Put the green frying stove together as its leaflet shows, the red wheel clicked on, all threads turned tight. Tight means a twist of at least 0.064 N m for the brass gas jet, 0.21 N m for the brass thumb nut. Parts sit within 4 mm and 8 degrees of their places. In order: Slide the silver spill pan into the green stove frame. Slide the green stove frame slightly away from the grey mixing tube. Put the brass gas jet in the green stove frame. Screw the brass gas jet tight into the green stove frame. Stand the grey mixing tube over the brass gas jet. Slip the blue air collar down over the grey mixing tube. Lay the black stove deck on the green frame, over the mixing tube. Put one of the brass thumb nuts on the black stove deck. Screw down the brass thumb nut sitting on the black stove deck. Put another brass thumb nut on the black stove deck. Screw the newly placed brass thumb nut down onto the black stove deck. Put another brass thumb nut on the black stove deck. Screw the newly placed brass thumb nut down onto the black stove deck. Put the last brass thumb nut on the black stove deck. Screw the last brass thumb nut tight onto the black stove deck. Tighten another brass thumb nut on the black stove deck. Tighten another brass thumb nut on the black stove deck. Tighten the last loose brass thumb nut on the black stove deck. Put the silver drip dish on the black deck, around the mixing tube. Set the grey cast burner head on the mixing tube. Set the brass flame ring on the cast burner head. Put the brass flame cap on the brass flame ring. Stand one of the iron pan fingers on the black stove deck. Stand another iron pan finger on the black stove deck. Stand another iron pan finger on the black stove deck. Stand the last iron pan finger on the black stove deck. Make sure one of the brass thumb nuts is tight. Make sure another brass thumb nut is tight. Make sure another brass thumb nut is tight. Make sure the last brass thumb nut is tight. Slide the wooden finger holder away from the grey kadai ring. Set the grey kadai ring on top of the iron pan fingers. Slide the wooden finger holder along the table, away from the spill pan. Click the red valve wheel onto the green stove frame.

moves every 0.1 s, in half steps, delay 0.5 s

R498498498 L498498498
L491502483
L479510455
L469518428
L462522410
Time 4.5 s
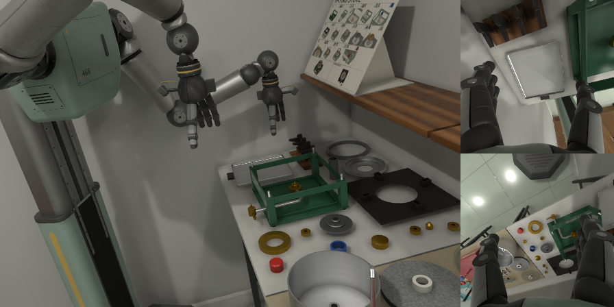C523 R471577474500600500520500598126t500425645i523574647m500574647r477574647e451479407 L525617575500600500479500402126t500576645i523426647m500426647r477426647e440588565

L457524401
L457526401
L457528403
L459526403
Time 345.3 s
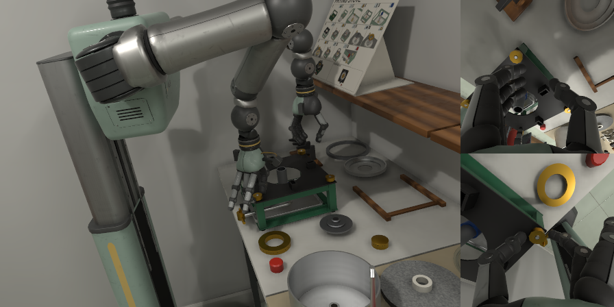C523 R500633479500600500444500417036t500473645i523602630m500526646r477602630e525511430 L549618534500600500584500446037t500528645i523474647m500474646r477474646e515517591

Rt500511500m500489500
Rt500504498i500499501m500492497r500501499
Rt500512494i500494505m500479490r500498502
Rt500520489m500467481r500495504
Rt500522490i500494505r500493506
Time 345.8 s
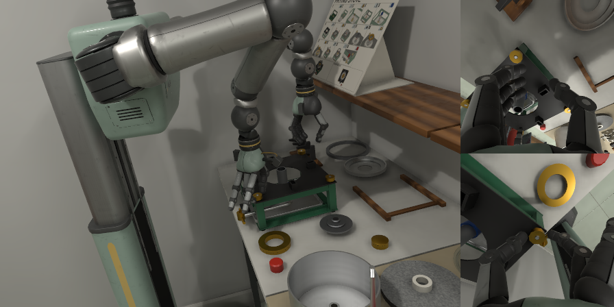C523 R500633479500600500444500417027t500477645i523603629m500522646r477601631e525511430 L549618534500600500584500446037t500528645i523474647m500474646r477474646e515517591

Rt500523490i500494505m500467483r500492506
Ri500494505r500494505
Ri500493505r500494504
Ri500494504r500495503
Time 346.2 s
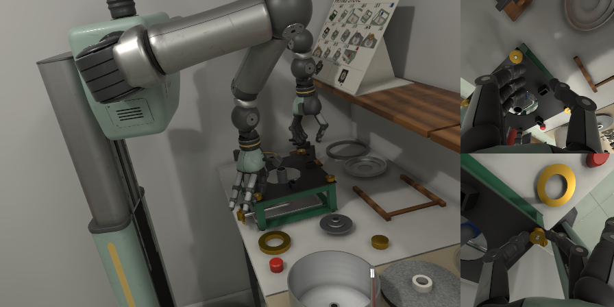C523 R500633479500600500444500417021t500480644i523599632m500518646r477599632e525511430 L550618534500600500584500446037t500528645i523474647m500474646r477474646e515517591

Rr500497502
Ri500496503
Ri500495503
R496496500500502500500i500496502
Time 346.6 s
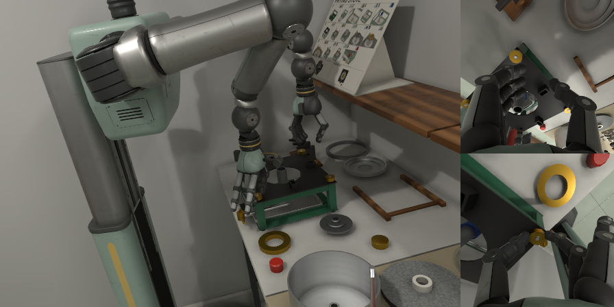C523 R500633479500600500444500417020t500480644i523593638m500518645r477591638e525511430 L550618534500600500584500446037t500528645i523474647m500474646r477474646e514517591

R496496500500510500500i500500499
R496498500500516500500i500499500
R496498500502512500500i500497501
R496496500502506500500i500494503
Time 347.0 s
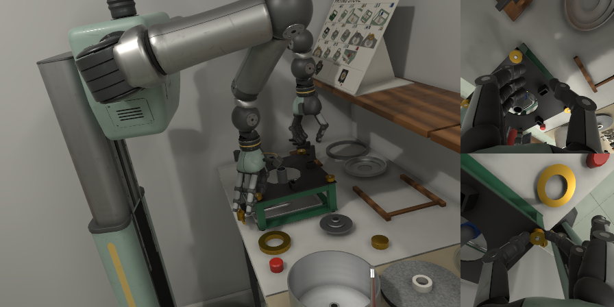C523 R500633479500600500444500417020t500480644i523587641m500518645r477586642e525511430 L550618534500600500584500446037t500528645i523474647m500474646r477474646e514517591

hold
Ri500495502
R496498500500504500500
R496498500500518500500
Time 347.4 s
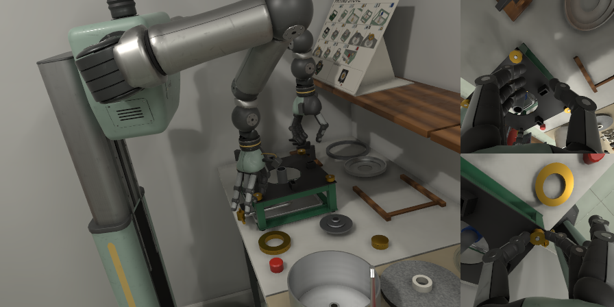C523 R500633479500600500438500422020t500481644i523584642m500518645r477586642e526512430 L550618534500600500584500446037t500528645i523474647m500474646r477474646e514517591

R496496500500530500500
R496496500500524500500
hold
hold
R496498502500516500500e500498500
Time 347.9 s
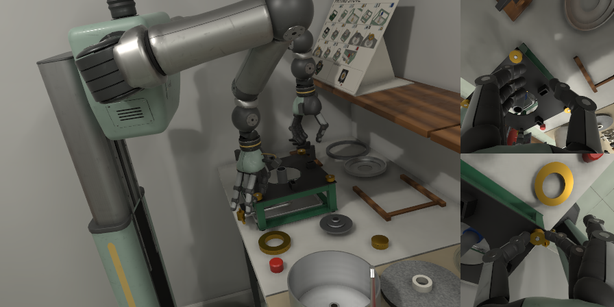C523 R500633479500600500435500424020t500481644i523578645m500518645r477586642e526512429 L550618534500600500584500446037t500528645i523474647m500474646r477474646e514517591

R496498502502532500500
R498496500502536498500
R498498500500534498500t500520492m500470486
R498498500500522500500t500521491m500468484
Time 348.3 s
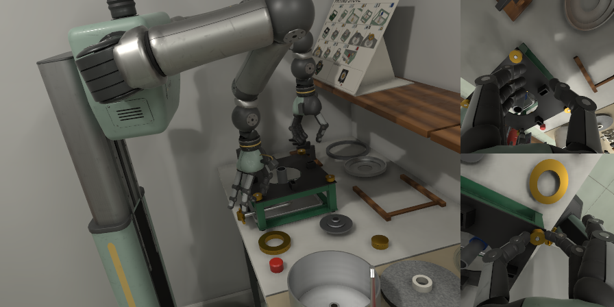C523 R500633479500600500426500433020t500481644i523577645m500518646r477586642e526513429 L550618534500600500584500446037t500528645i523474647m500474646r477474646e514517591

Rt500522490m500467483
hold
hold
R500498498500514500500
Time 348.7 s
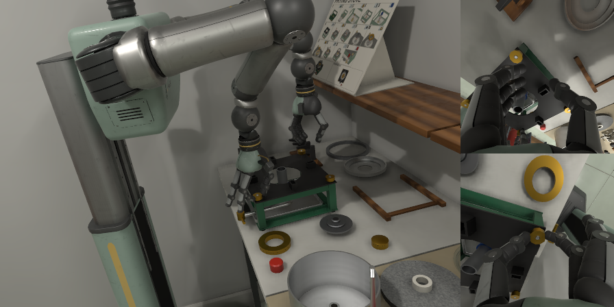C523 R500633479500600500414500450020t500481644i523577645m500518646r477586642e526514428 L549618534500600500584500446037t500528645i523474647m500474646r477474646e514517591

R500498498500526498500
R500498498500532498500
R498498498500530500500
R500498498500518500500
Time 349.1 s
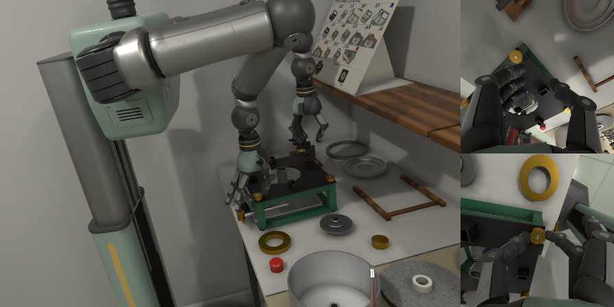C523 R500633479500600500411500455020t500481644i523577645m500518646r477586642e526515428 L549618534500600500584500446037t500528645i523474647m500474646r477474646e514517591

hold
hold
R498498500500510500500
R498498500500520500500
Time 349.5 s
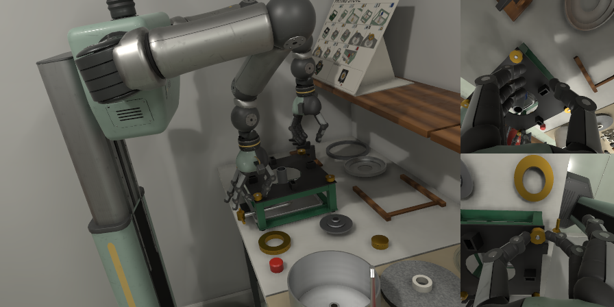C523 R500633479500600500403500474020t500481644i523577645m500519646r477586642e526516427 L549618534500600500584500446037t500528645i523474647m500474646r477474646e514517591

R498498500500524500500e500496500
R498498500502522498500
R498498498500514498500
R498498498500506500500
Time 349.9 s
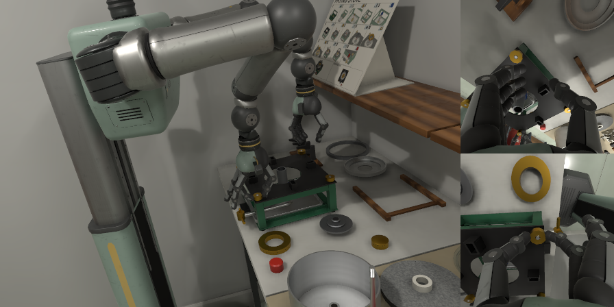C523 R500633479500600500402500479020t500481644i523577645m500519646r477586642e526517427 L549618534500600500584500446037t500528645i523474647m500474646r477474646e514517591

hold
hold
R500498498500512500500
R500498498500522500500
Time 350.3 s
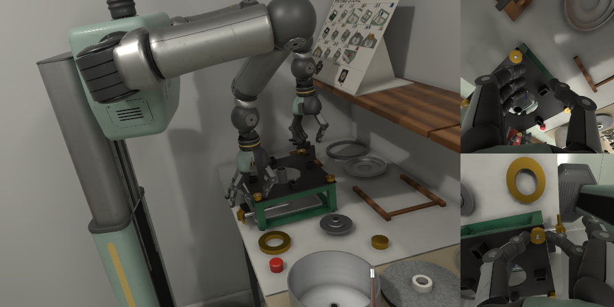C523 R499633479500600500400500492020t500481644i523577645m500519646r477586642e526516427 L549618534500600500584500446037t500528645i523474647m500474646r477474646e515517591

hold
R498498500500506498500
hold
hold
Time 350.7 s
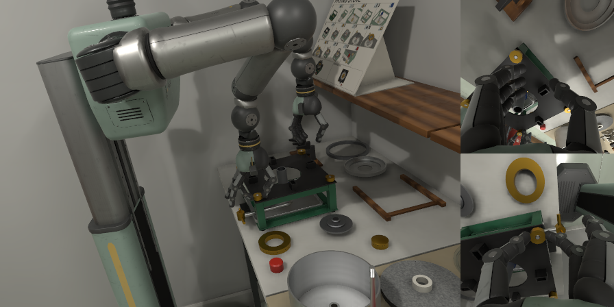C523 R500633479500600500400500495020t500481644i523577645m500519646r477586642e526517426 L549618534500600500584500446037t500528645i523474647m500474646r477474646e514517591

R500498500502512500500
R500498500502520500500
hold
hold
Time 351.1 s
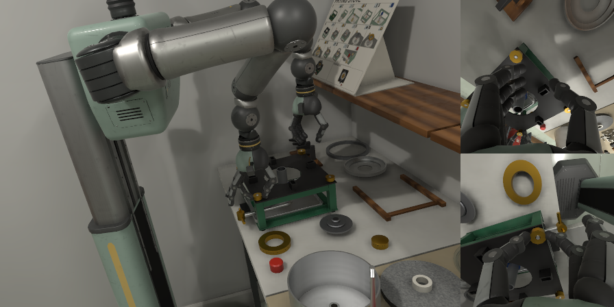C523 R500633479500600500400500502021t500481644i523577645m500519646r477586642e526517426 L549618534500600500584500446037t500528645i523474647m500474646r477474646e514517591

hold
R498498504500502500500
hold
R498498500500500500500
